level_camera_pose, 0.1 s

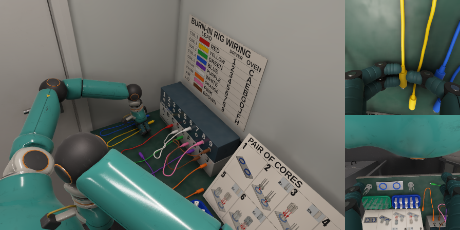R -108 514 230, 0 100 0, -52 0 85, 126, tips 0 -75 146, 12 74 147, -12 74 147. L -96 840 869, 13 99 5, -59 4 81, 6, tips 0 13 129, 12 -9 129, -12 -10 130. Base. Camera 840, 4 64 76, 100 -6 0
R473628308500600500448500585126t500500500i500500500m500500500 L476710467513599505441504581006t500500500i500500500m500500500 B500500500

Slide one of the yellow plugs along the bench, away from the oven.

L476711467513599505441504581000t500485490i500510494m500513493
